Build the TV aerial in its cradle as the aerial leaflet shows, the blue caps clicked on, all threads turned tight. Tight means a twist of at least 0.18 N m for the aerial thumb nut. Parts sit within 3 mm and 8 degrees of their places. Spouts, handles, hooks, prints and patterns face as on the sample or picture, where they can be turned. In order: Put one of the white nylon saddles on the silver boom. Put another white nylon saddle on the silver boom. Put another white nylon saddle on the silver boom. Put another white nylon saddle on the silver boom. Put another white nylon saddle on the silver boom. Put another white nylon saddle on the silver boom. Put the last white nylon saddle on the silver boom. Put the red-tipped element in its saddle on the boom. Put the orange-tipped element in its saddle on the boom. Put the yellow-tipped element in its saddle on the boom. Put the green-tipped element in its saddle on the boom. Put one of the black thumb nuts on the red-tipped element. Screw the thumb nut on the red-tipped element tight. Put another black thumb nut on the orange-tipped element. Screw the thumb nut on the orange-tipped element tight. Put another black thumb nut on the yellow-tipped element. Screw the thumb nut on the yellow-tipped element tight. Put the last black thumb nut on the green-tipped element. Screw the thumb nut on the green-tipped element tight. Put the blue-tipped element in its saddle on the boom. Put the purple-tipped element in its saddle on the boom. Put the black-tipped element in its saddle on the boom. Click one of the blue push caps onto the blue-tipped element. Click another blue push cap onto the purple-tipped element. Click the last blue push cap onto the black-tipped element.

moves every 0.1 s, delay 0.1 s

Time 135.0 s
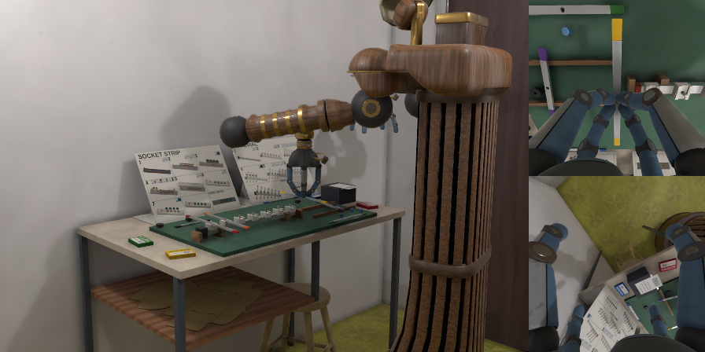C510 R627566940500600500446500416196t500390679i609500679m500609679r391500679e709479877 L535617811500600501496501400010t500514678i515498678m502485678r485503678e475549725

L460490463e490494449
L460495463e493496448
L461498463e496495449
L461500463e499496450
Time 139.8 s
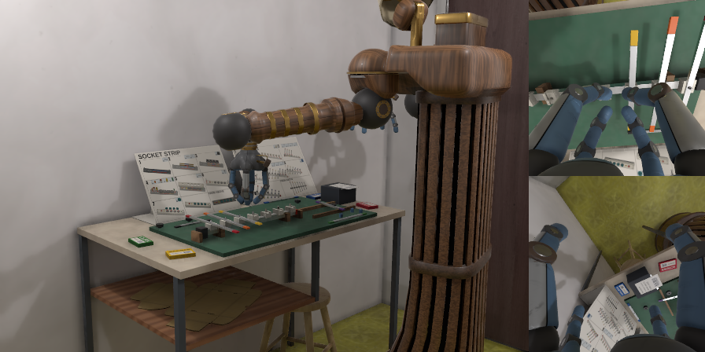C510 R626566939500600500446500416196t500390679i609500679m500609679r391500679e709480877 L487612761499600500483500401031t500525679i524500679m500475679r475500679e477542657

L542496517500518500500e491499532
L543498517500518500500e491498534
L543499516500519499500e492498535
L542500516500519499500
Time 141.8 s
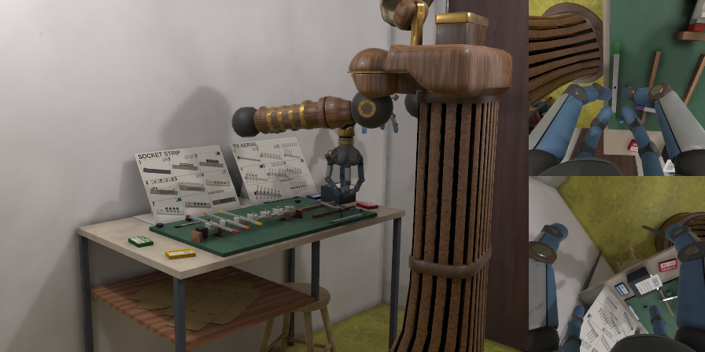C510 R627566940500600500446500416196t500390679i609500679m500609679r391500679e709480877 L577615800500600499400500500031t500525679i524500679m500475679r475500679e485544752

hold
hold
hold
L500509499
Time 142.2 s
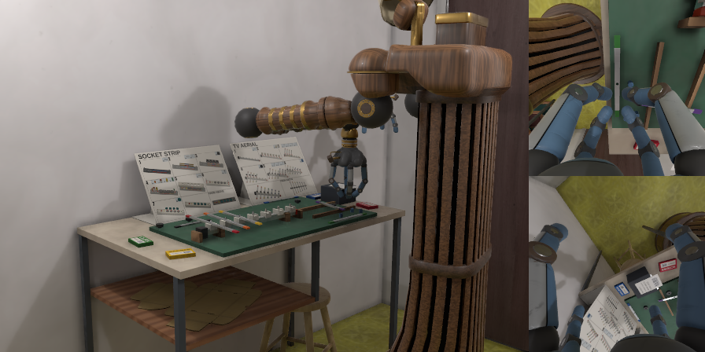C510 R626566939500600500446500416196t500390679i609500679m500609679r391500679e709479877 L579616801500600500400500503031t500525679i524500679m500475679r475500679e487544754

L501521500
L501529500
L500532499
L500530498e501514497
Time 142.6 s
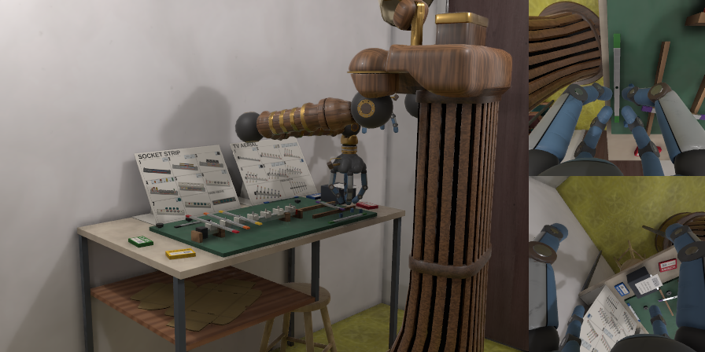C510 R626566939500600500446500416196t500390679i609500679m500609679r391500679e709480877 L579624802500600500400500503031t500525679i524500679m500475679r475500679e487550753

L500524498
L500517499
L500511499t500497500i497500500m500503500r503500500
L501506499t500491500i491500500m500509500r508500500
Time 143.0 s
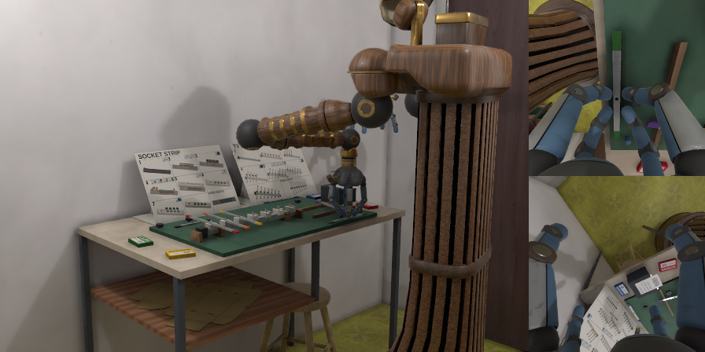C510 R626566939500600500446500416196t500390679i609500679m500609679r391500679e709479877 L579635802500600500400500503031t500525679i524500679m500475679r475500679e488555752

L501502499i493500500m500507500r507500500
Lt500496498i493500497m500507497r507500497
Lt500496497i492500496m500508496r508500496
L500500498t500495497i491500496m500509496r508500496
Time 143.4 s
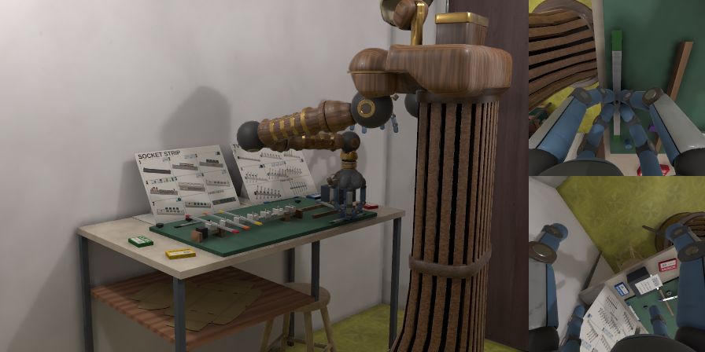C510 R626566939500600500446500416196t500390679i609500679m500609679r391500679e709480877 L579637802500600500400500503016t500518679i518500679m500482679r482500679e488556752

Lt500495498m499508496r508499496
hold
L500500499i493501496
hold
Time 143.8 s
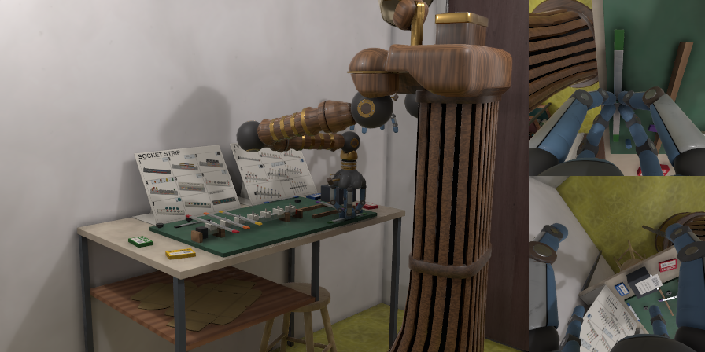C510 R626566939500600500446500416196t500390679i609500679m500609679r391500679e709480877 L579637802500600500400500503011t500516677i514498678m502485678r484502677e488556752

hold
L500490499
L499479499500498500500
L496468497500492500500
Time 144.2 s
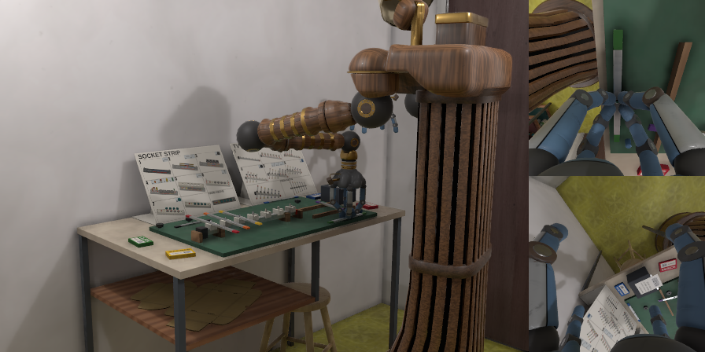C510 R626566939500600500446500416196t500390679i609500679m500609679r391500679e709480877 L579636802500600500400500503011t500515677i514498677m501485677r484502677e488555752

L492462495500485500500
L483463492500482500500e487483485
L474469489500482500500e483483476
L467476487500482500500e481488467
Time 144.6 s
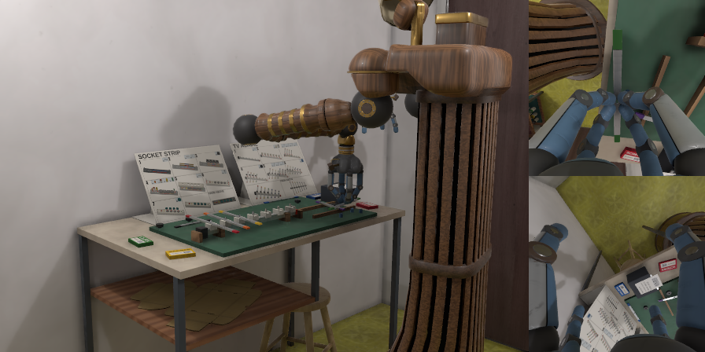C510 R626566939500600500446500416196t500390679i609500679m500609679r391500679e709479877 L575621800500600500401500484011t500515677i514498677m501485677r484502677e484549748

L464483485499482500500e481493462
L462489485499482500500e483495460
L461493484500482500500e485496457
L460496484500483500500e486497454
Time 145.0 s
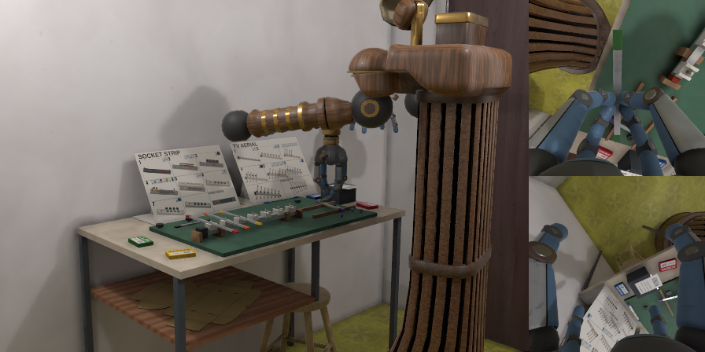C510 R626566939500600500446500416196t500390679i609500679m500609679r391500679e709480877 L561613795500600500408500461011t500515677i514498677m501485677r484502677e476545731

L459498484500483501500
L459499484499482501500
L460499484499482500500
L460500485500482500500
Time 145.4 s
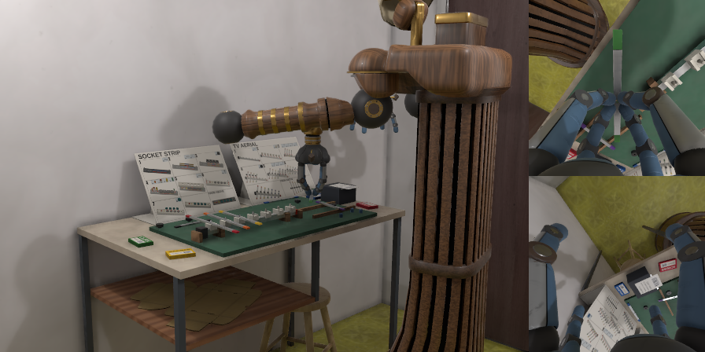C510 R626566939500600500446500416196t500390679i609500679m500609679r391500679e709480877 L541612787500600500424500435011t500515677i514498677m501485677r484502677e471545710

L460500484500482501500
L460500484500482501500e499496461
L460500484500482501500
L460501484500483501500
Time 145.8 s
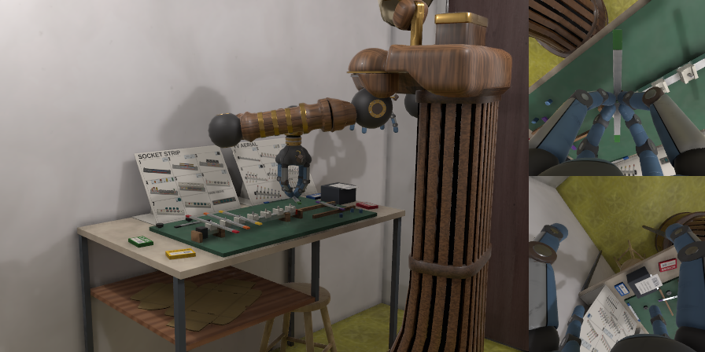C510 R626566939500600500446500416196t500390679i609500679m500609679r391500679e709480877 L525612781501600500442500418011t500515677i514498677m501485677r484502677e471545690

L460502484500483500500
L460503484500482500500
L461504485500482501500e505501474
L462506485500483501500e505499477
